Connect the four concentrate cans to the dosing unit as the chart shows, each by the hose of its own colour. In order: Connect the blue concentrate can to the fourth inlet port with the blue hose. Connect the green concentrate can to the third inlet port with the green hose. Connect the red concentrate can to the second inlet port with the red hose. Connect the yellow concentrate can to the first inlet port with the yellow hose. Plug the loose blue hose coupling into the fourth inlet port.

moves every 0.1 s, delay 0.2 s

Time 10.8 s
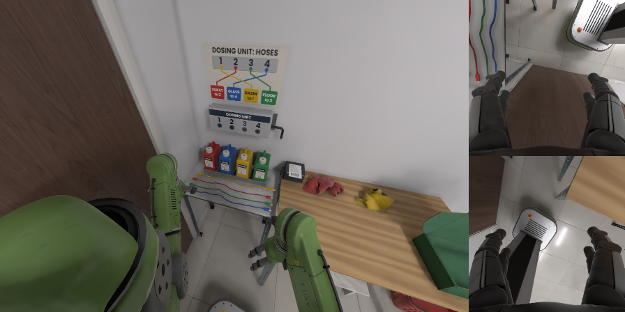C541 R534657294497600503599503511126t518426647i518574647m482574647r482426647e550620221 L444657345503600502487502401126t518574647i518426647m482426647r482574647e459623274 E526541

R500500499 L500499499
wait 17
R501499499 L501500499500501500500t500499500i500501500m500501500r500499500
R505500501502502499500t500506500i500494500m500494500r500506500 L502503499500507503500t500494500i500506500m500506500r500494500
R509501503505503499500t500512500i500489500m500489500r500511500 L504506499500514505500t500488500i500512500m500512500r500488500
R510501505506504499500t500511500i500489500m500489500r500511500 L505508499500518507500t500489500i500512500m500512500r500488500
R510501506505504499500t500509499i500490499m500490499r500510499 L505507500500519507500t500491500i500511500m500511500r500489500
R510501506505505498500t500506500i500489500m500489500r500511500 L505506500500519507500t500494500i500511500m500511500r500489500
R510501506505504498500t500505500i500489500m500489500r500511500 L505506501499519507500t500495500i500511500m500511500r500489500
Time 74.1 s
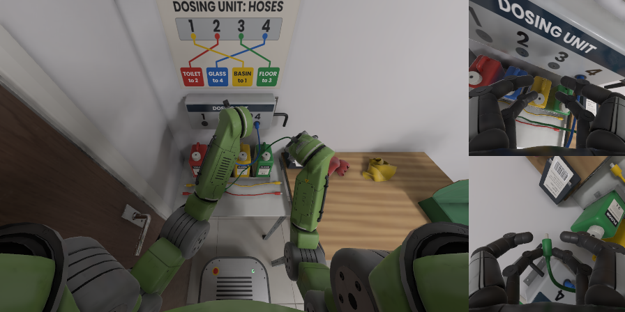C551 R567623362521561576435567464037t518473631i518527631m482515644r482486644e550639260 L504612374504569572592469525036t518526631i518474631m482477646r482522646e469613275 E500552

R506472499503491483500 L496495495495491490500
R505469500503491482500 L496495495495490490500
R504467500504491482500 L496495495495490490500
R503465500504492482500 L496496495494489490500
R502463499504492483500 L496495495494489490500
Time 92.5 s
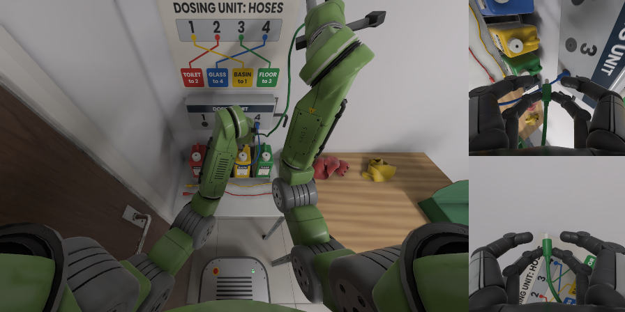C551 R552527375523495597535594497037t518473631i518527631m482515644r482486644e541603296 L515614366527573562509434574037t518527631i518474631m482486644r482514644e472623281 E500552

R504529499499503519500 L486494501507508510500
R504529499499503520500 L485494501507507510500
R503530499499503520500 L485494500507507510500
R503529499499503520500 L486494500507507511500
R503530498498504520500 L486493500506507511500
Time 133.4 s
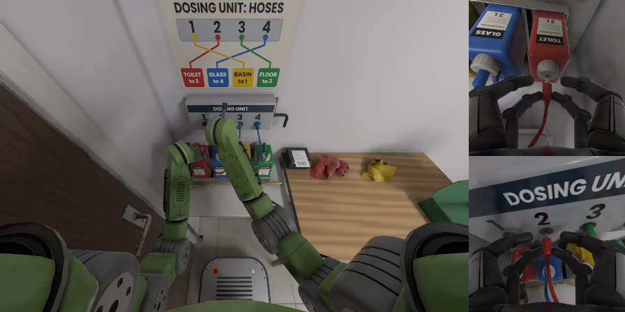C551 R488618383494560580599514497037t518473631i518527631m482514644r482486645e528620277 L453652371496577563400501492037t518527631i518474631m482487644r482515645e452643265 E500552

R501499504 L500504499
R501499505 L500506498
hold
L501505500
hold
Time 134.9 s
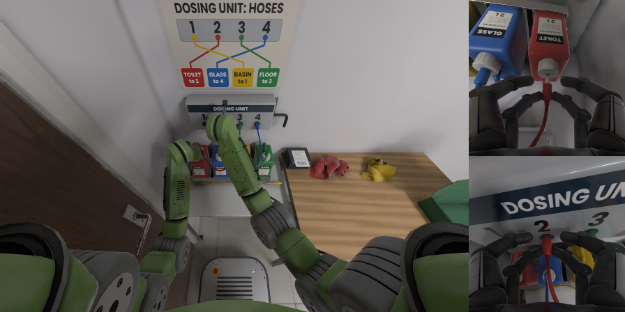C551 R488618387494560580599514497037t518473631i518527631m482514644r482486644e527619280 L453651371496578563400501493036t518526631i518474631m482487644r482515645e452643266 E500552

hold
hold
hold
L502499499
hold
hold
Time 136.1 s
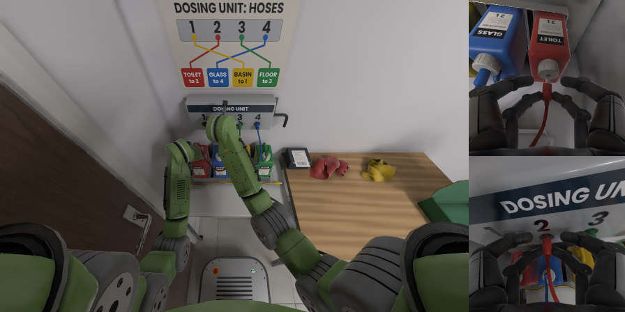C551 R488618387494560580599514497037t518473631i518527631m482514644r482486644e527619280 L453652371496579562400501493036t518526631i518474631m482487644r482515645e452643267 E500552

L501504499
L501505499
L500506499
L501506499
hold
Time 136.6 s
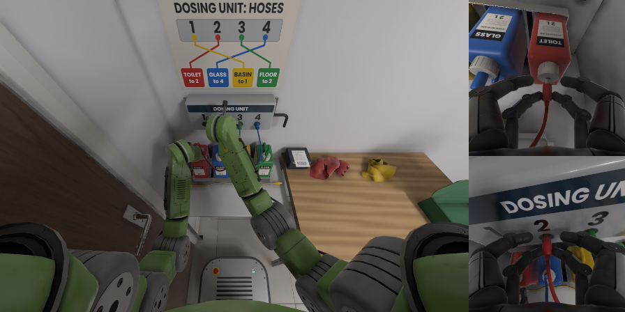C551 R488618387494560580599514497037t518473631i518527631m482514644r482486644e527619280 L453654372496579562400501492036t518526631i518474631m482487644r482515645e452643267 E500552

hold
hold
L500501499
L500497499
L501493499
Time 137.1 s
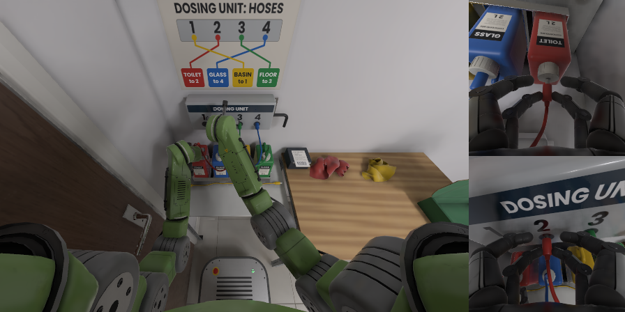C551 R488618387494560580599514497037t518473631i518527631m482514644r482486644e527619280 L453654372496578562400501492037t518527631i518474631m482487644r482515645e452643267 E500552

L501490500
L501492499
hold
hold
hold
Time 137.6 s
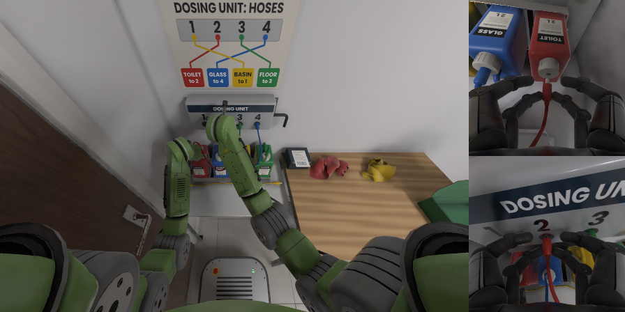C551 R488618387494560580599514497037t518473631i518527631m482514644r482486644e527619280 L453651371496579561400501493036t518527631i518474631m482487644r482515645e452642268 E500552

L500501498
L499502496499499499500
L499503496
L500503498
L500504499
L501504499
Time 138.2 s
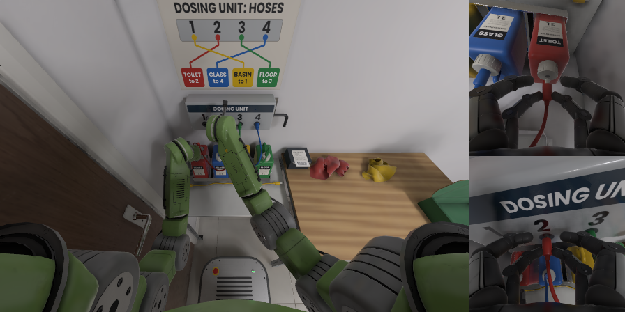C551 R488618387494560580599514497037t518473631i518527631m482514644r482486644e527619280 L453652371496580560400502492036t518526631i518474631m482487644r482515645e452642267 E500552

L501505499
L501505499
hold
hold
hold
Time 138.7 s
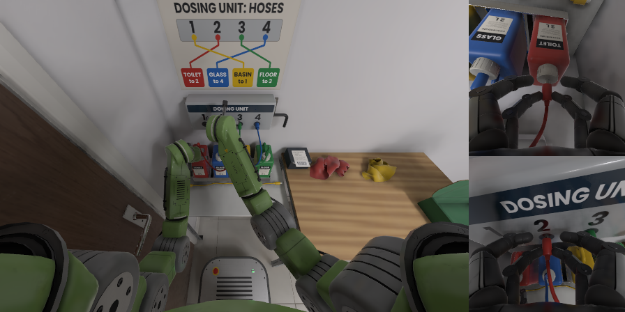C551 R488618387494560580599514497037t518473631i518527631m482514644r482486644e527619280 L453654371496580561400502492036t518526631i518474631m482487644r482515645e452643266 E500552

L500504500
L500507499
hold
hold
L500501500
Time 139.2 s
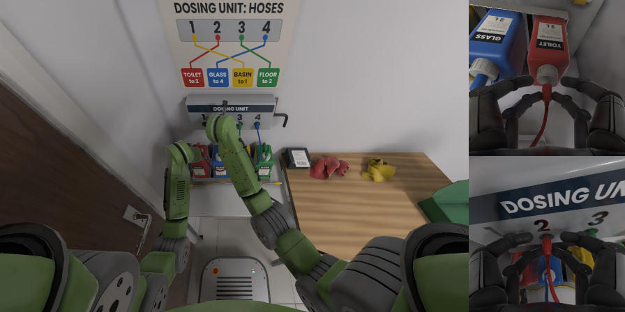C551 R488618387494560580599514497037t518473631i518527631m482514644r482486644e527619280 L453655371496579561400502492036t518526631i518474631m482487644r482515645e452643266 E500552

L501499500
hold
L500499499
L500499499
hold
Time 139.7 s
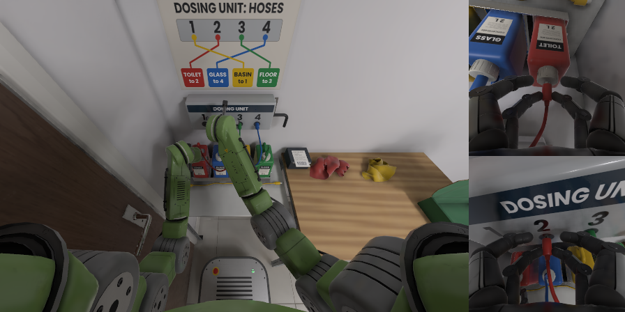C551 R488618387494560580599514497037t518473631i518527631m482514644r482486644e527619280 L453655371496580560400502492036t518526631i518474631m482487644r482515645e452643266 E500552

Lm500497499r500503499
Lm500491499r500510499
Lm500492498r500509498
Lm500491498r500511499
Lm500494502r500504502
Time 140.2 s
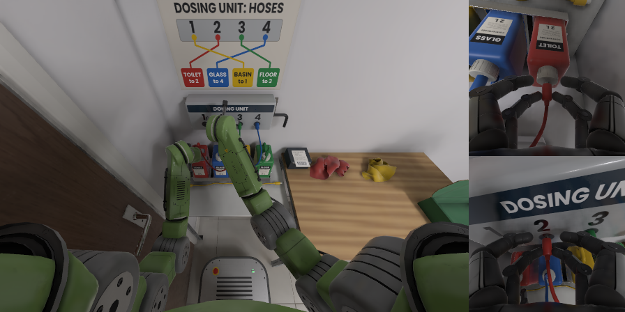C551 R488618387494560580599514497037t518473631i518527631m482514644r482486644e527619280 L453655371496580560400502492036t518526631i518474631m482484643r482517644e452643266 E500552

Lm500498504r500500503
Lm500501503
Lm500502502r500497501
hold
hold
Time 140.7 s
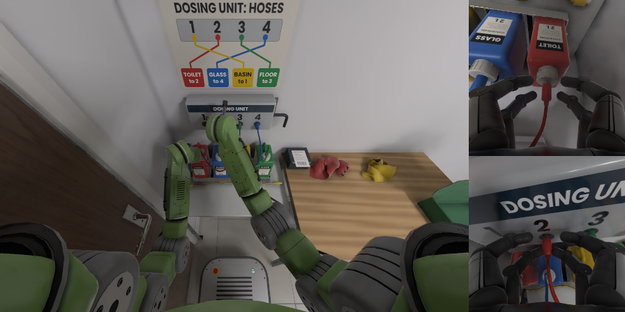C551 R488618387494560580599514497037t518473631i518527631m482514644r482486644e527619280 L453655371496580560400502492037t518527631i518474631m482476645r482525646e452643266 E500552

hold
hold
hold
Rm500510499r500490499
Rm500508498r500492498
Rm500508498r500492498
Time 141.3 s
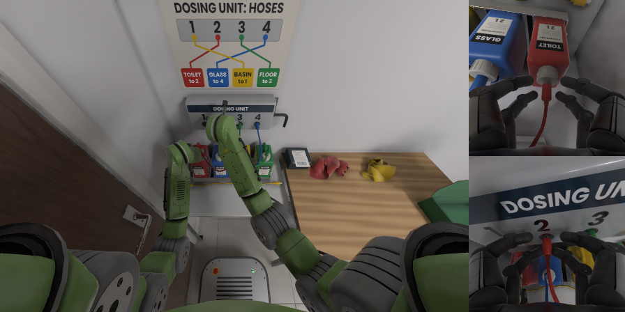C551 R488618387494560580599514497037t518473631i518527631m482514644r482486644e527619280 L453655371496580560400502492036t518526631i518474631m482477646r482523646e452643266 E500552

Rm500509500r500491500
Rm500504503r500496503
Rm500501503r500499503
Rm500498503r500502503
hold
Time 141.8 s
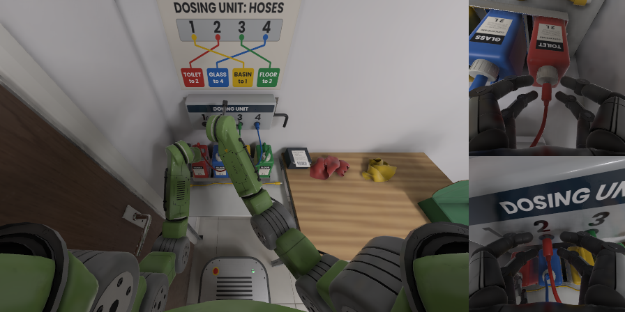C551 R488618387494560580599514497037t518473631i518527631m482526644r482475643e527619280 L453655370496580560400502492036t518526631i518474631m482477646r482523646e452643266 E500552

Rm500498501
hold
hold
hold
hold
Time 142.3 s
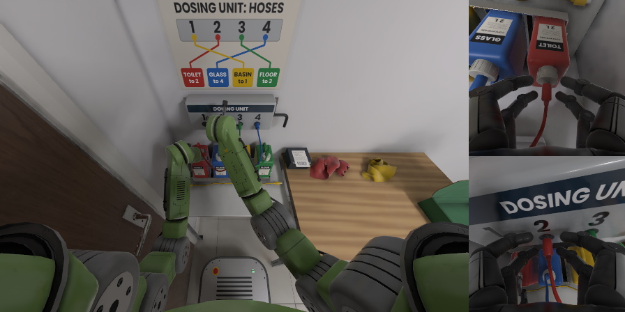C551 R488618387494560580599514497037t518474631i518527631m482523647r482477646e527619280 L453655370496580560400502492036t518526631i518474631m482477646r482523646e452643266 E500552

hold
hold
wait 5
R501498495500499499500 L501496498500501501500
R501498492500498499500 L500493498
R501498490500498499500 L500491498500501501500
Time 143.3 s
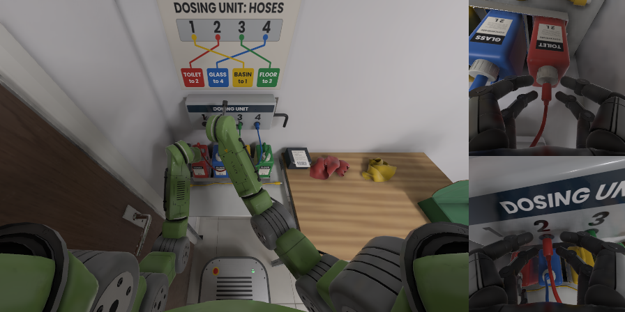C551 R488618387494560580599513497037t518473631i518527631m482523647r482477646e527619280 L453655370496580560400502492036t518526631i518474631m482477646r482523646e452643266 E500552

R501498491500498499500 L500491498
R501498494500499499500 L501493498500500501500
hold
hold
hold
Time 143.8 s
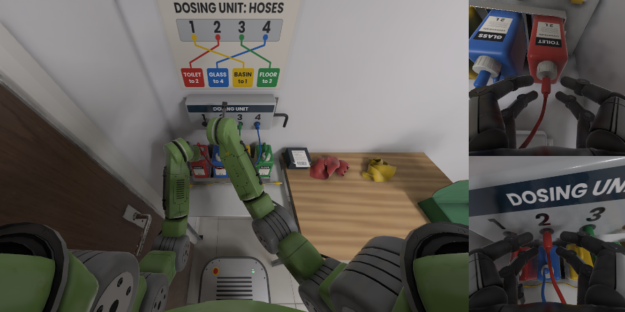C551 R488618383493560580599512500037t518473631i518527631m482523647r482477646e528619277 L453651370496580560400500493036t518526631i518474631m482477646r482523646e452642267 E500552

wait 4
Lm500507500r500493500
R501500499 Lm500509502r500491502
Lm500510501r500491501
Lm500510500r500489500
Lm500508499
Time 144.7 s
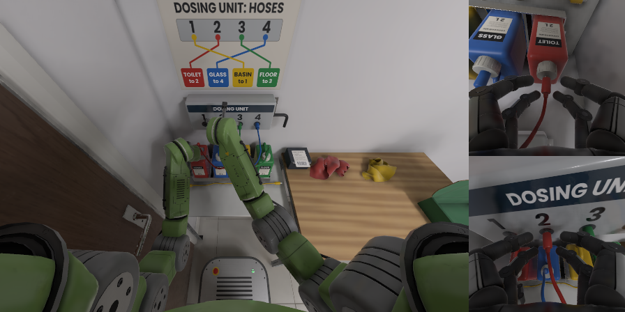C551 R488618383493560579599512500037t518473631i518527631m482523647r482477646e528619277 L453652370496580560400500493036t518526631i518474631m482483648r482517647e452642267 E500552

Lm500512497r500493499
Lm500516495r500490497
Lm500517494r500486495
Lm500518492r500482493
Lm500519491r500481492
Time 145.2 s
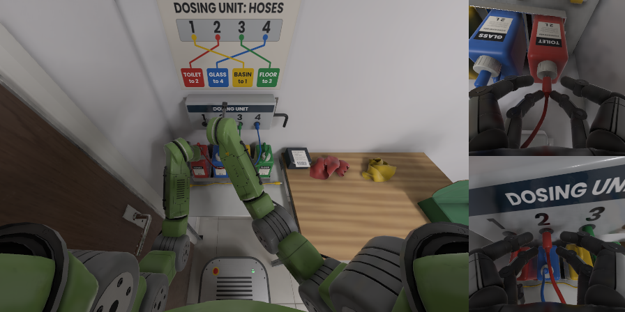C551 R488618383493560580599512500037t518473631i518527631m482523647r482477646e528619277 L453651370496580560400500493036t518526631i518474631m482489648r482513648e452642267 E500552

Lr500481491
Lr500481491
Rm500498500r500502500
Rm500490501r500509501
Rm500490501r500509501
Rm500489500r500510501
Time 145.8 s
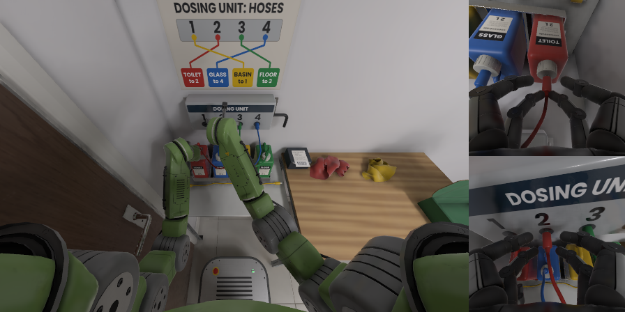C551 R488618383493560580599512500037t518473631i518527631m482522647r482478646e528619278 L453651370496580561400500493036t518526631i518474631m482490648r482510648e452642267 E500552

Rm500492499r500509499
Rm500494499
Rm500491498r500506499
Rm500488497r500508498
Rm500486495r500511497
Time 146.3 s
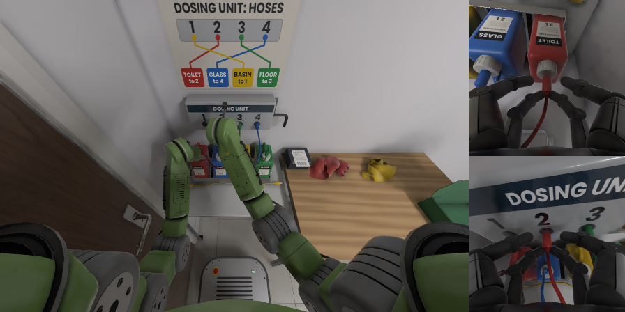C551 R488618383493560580599512500037t518473631i518527631m482512648r482489647e528619278 L453651370496579561400500493036t518526631i518474631m482490648r482510648e452642267 E500552

Rm500484493r500514495
Rm500484492r500516494
Rr500518492
Rr500519491
hold
R500500501 L500503501
R498502504 L500505503
R498502506 L500508504
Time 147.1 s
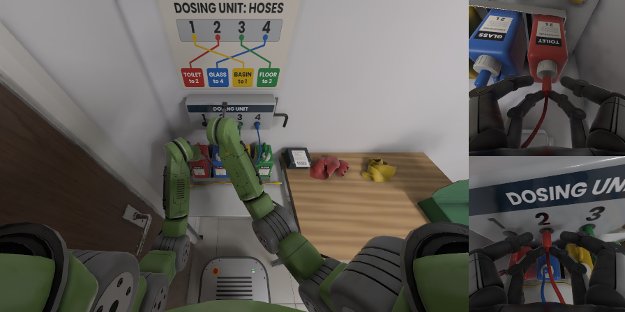C551 R488618383493560579599512500037t518473631i518527631m482510648r482490648e528619278 L453651370496579561400500493036t518526631i518474631m482490648r482510648e452642267 E500552

R499502509 L500511503
R500502511m500495498r500503499 L499515503m500503498r500496498
R500502513m500493497r500504498 L499520503m500505498r500494498
R500503514m500490497r500505498 L500523503m500507497r500493497
R500503516m500487496r500507498 L500522505m500510497r500491497
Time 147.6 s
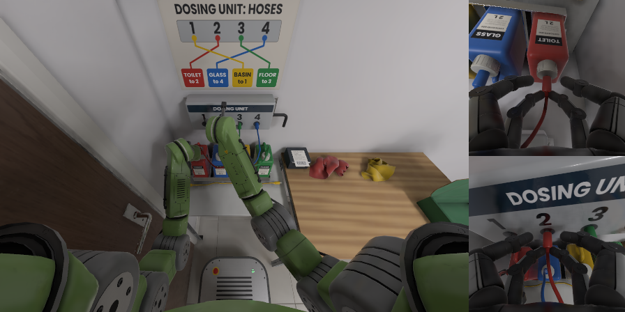C551 R487618386493561579599512500037t518473631i518527631m482511647r482491647e527619281 L452652373495578562400500493036t518526631i518474631m482490647r482510647e452643269 E500552

R500504514m500486496r500508497 L500522504m500512497r500489497
Rm500487497r500510498 Lm500513498r500488498
R499502513 L500521502
R499500513 L500522499
R499500510 L500516499
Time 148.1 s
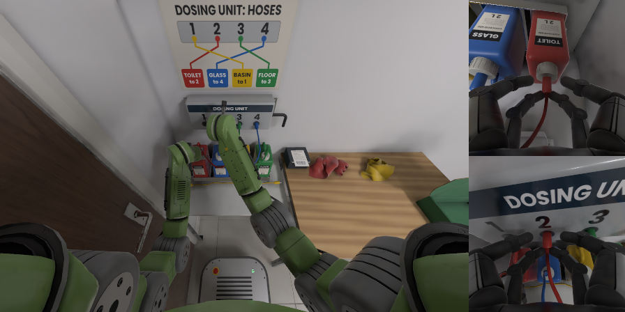C551 R487619389493561579599512500037t518473631i518527631m482510647r482490647e526619284 L452654375495577564400500493036t518526631i518474631m482490647r482511647e451644270 E500552

R500501505 L499507501
R500501503 L499504502
L499504502
Lm500504497r500496497
R499501504 Lr500494496
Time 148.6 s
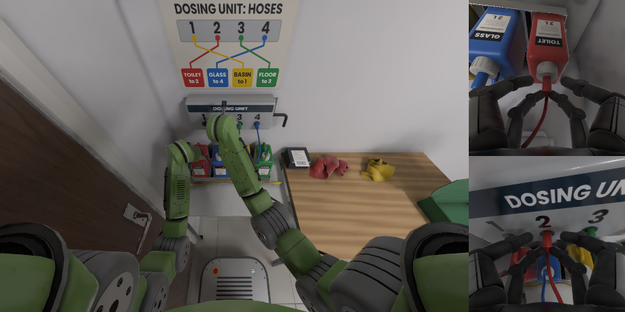C551 R487618386493561579599512500037t518473631i518527631m482510648r482490648e527619281 L453653372496578562400500493036t518526631i518474631m482490648r482510648e452643268 E500552

L500505502m500504496
R499501503 L500503501m500507495r500491495
R500501501 L500500501m500510495r500489495
R500501499 L500498501m500513496r500487495
R499501497 L500496500
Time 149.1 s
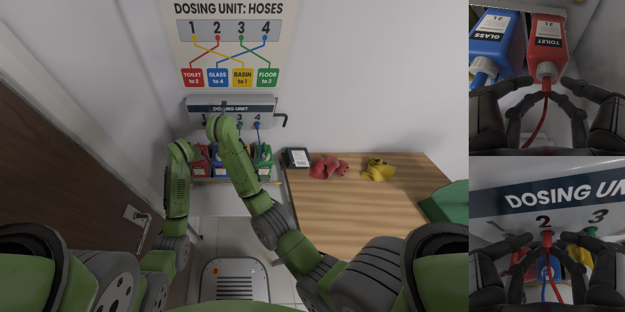C551 R487618386493561579599512500037t518473631i518527631m482511648r482490648e527619280 L452653372495579561400500493036t518526631i518474631m482489646r482510646e452643268 E500552

R499501496m500495497r500504497 L500496500
Rm500494496r500505496
Rr500504496
R500500497m500492495r500507495 L500497499
Rm500489494r500509496 Lm500499500r500501500
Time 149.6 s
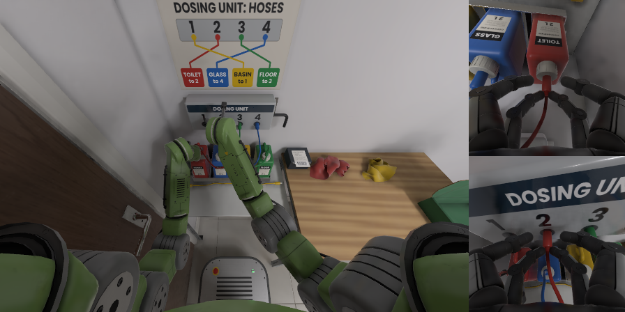C551 R487618384493560580599511500037t518473631i518527631m482511648r482490647e528619278 L453653371496580560400500493037t518527631i518474631m482490647r482510647e452642267 E500552

Rm500487494r500511496 Lm500490499r500510499
Lm500491498r500509498
Lm500491498r500509498
Rm500495500r500503501 Lm500492500r500508500
Rm500492500r500504501 Lm500495501r500505501
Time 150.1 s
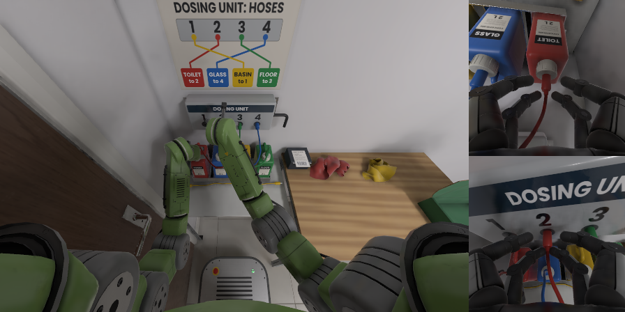C551 R487619384493560580599511500037t518473631i518527631m482511647r482491646e528620277 L453652371496580560400500493036t518526631i518474631m482482646r482517645e452642267 E500552

Rm500489499r500505501 Lr500503502
Rm500486496r500507499 Lm500500501
Rm500484493r500508497
Rm500487494r500509495
hold
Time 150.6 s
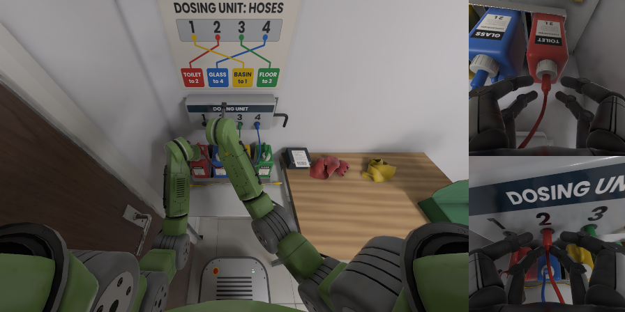C551 R487618384493560580599512500037t518473631i518527631m482510649r482490649e528620278 L452652371496580560400500493037t518527631i518474631m482477646r482523647e452642268 E500552

hold
hold
Rm500511500r500489500
Rm500509499r500491499
Rm500509499r500491499
Rm500510500r500491500
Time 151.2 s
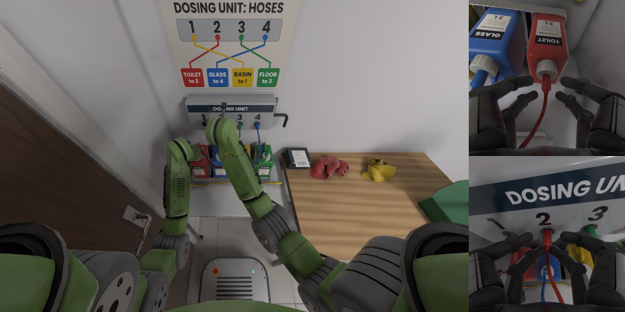C551 R487619384493560579599511500037t518473631i518527631m482513648r482487647e528620278 L453652371496580560400500493036t518526631i518474631m482477647r482523647e452642268 E500552

Rm500506500r500495500
Rm500503499
hold
hold
hold
R501493493 L502493490501500501500
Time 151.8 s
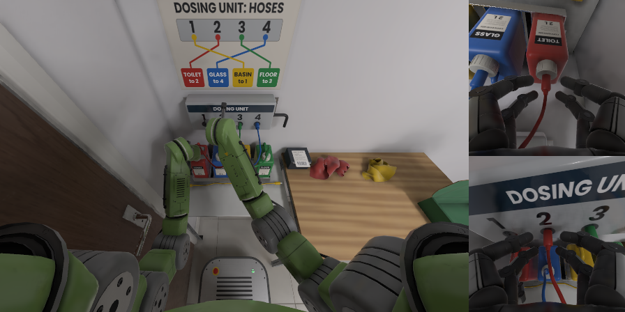C551 R487619384493560579599512500037t518473631i518527631m482522647r482477647e528620278 L453652371496580560400500493036t518526631i518474631m482477647r482523647e452642268 E500552

R502487487 L502485480503500501500
R503481481 L503474472506500501500
R503479478 L503466469508500501500
R502480477 L504459470510500501500
R502482479 L503457473511500501500
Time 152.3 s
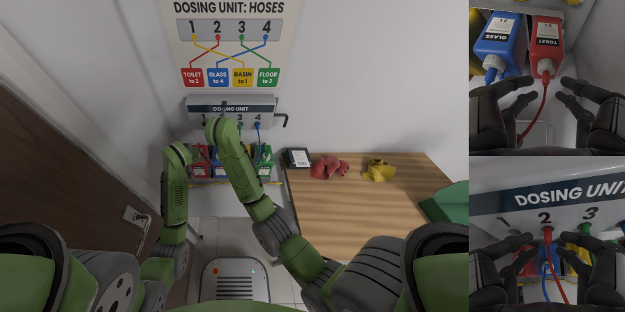C551 R488613378493560580599512500037t518473631i518527631m482522647r482477647e528619276 L453645363495576565400499493036t518526631i518474631m482477647r482523647e452643262 E500552

R502485481 L503458478511500501500
R502488484e501494493 L502463482510500501500
R501493490e501494495 L502477489e500498493
R501496496 L501491495502500500500
hold
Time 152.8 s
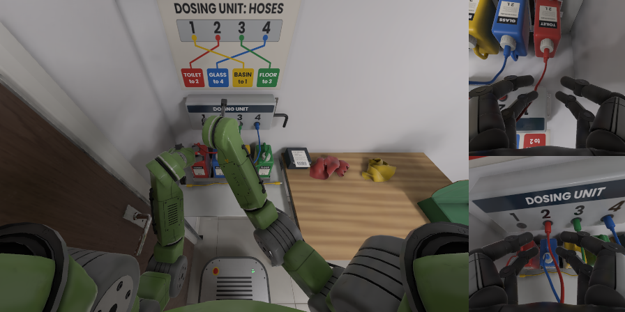C551 R489606369493560580599512500037t518473631i518527631m482522647r482477647e529618272 L454625352494563577400499493036t518526631i518474631m482478647r482523647e452643253 E500552

hold
hold
hold
R500497488502501499500 L492490504500503506500
R500496479503502499500 L484482509500505513500
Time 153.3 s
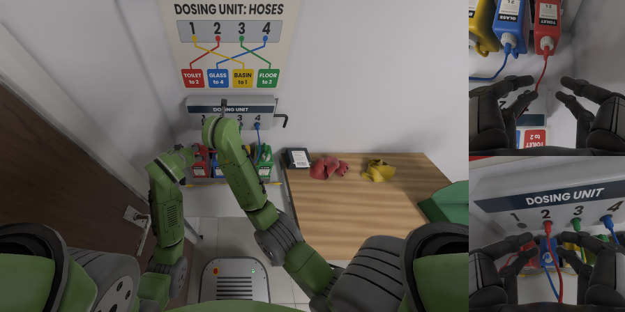C551 R489606369493560579599512500037t518473631i518527631m482522647r482477647e529617271 L454625352494563577400499493036t518526631i518474631m482478647r482523647e452643253 E500552

R501497473504503499500 L479478512500506517500
R501498472504503499500 L478480510499507518500
R501500472503503499500 L478481509499507518500
R501501472503503499500 L479483507498507518500
R502504473502503500500 L481486505497507519500
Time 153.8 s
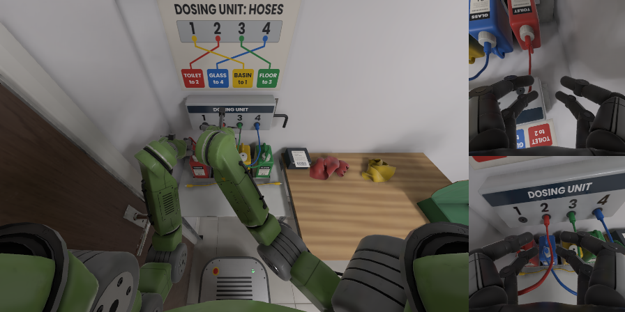C551 R489605358497556583599510497037t518473631i518527631m482522647r482477647e531619264 L445616357487561578403475503036t518526631i518474631m482478647r482523647e452640261 E500552

R502506473501503500500 L482488503496507519500
R501508474 L485493501495507518500
R501510475500502500500 L487497499494506517500
R501513476499502501500 L489501497494506517500
R500515477499502501500 L490505496493507517500
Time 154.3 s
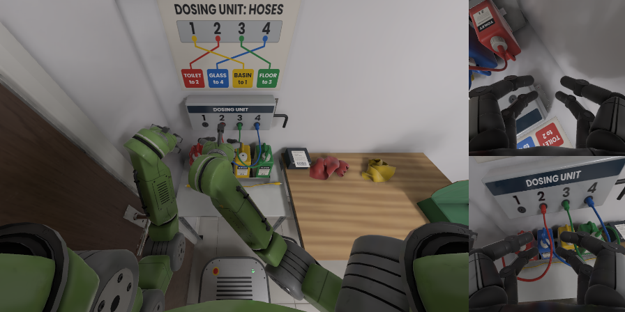C551 R489608345500553585599510493037t518473631i518527631m482522647r482477647e535623256 L435611360477561576417447518036t518526631i518474631m482478647r482523647e451635266 E500552

R499517478498502501500 L492510494492507516500
R498519479497502500500 L495514492491507516500
R498521481497501500500 L497518490490507515500
R498523482496501500500 L498521489490508515500
R499524484496502500500 L499522489489508515500
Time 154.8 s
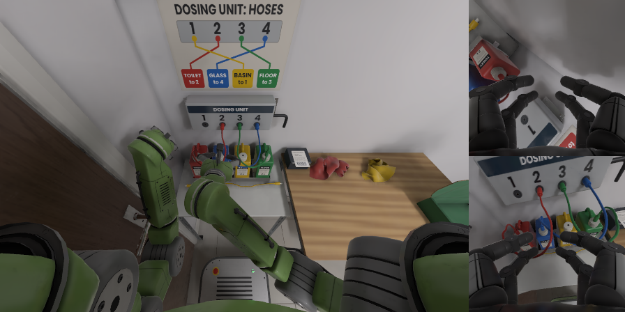C551 R488616334502556583599511490037t518473631i518527631m482522647r482477647e540625250 L430616357468563571439429536036t518526631i518474631m482478647r482523647e451635264 E500552

R501524486496503500500 L499523489489508515500
R503525489497503499500 L499523489489508514500
R505526491498503499500 L498525490490508514500
R508526493498504498500 L498525491490508514500
R510527495498505498500 L498525491489508514500
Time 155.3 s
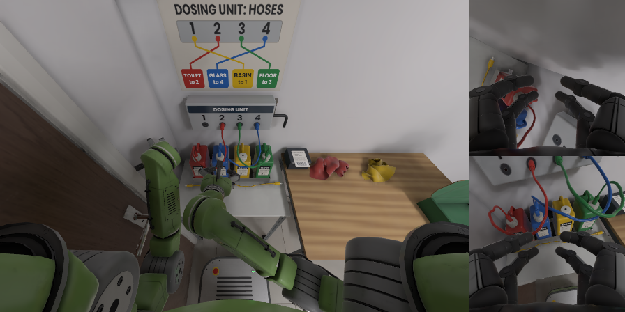C551 R489629327506560579598510485037t518473631i518527631m482522647r482477647e544628247 L429628352461567563465426557036t518526631i518474631m482478647r482523647e451637255 E500552

R512528498498506498500 L498526492489509513500
R514530500499506498500 L498528493489510513500
R517531502500506497500 L498530494489510512500
R520533503500507497500 L498531494489511512500
R523536504500508497500 L499535494489511512500
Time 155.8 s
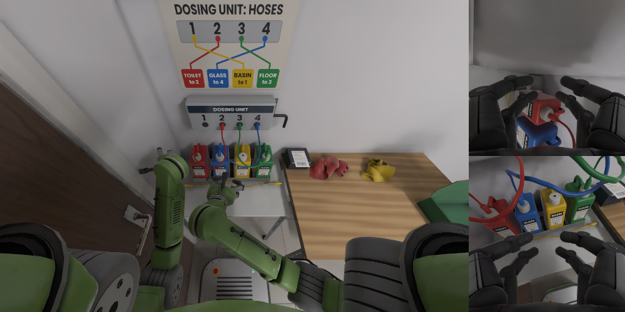C551 R495644326515562577597506476037t518473631i518527631m482522647r482477647e548631245 L428642348454568557493433574036t518526631i518474631m482478647r482523647e451639247 E500552

R525538506500508498500 L500537495490512511500
R528540507500508498500 L501540495490513511500
R532542509501509498500 L503542495490513510500
R533542511501509498500 L506543496490513510500
R532539513501508498500 L508541499491514511500
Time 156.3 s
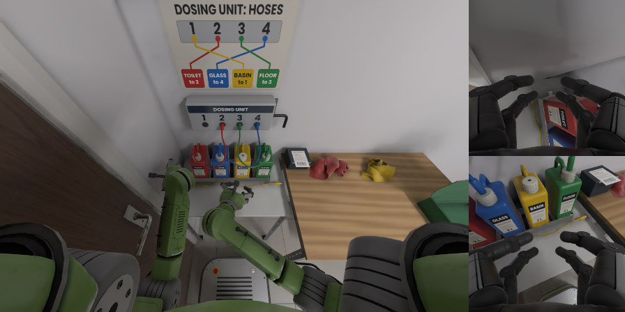C551 R508664330529561574593502462037t518473631i518527631m482522647r482477647e553636242 L427661346452569554522450584036t518526631i518474631m482478647r482523647e451641240 E500552

R531535515502507498500 L510539501492514512500
R530533517502506498500 L512536502493514512500
R528529520502506499500 L515532504494514512500
R526525522502505499500 L517528506495514513500
R525522524502504499500 L519525508496514513500
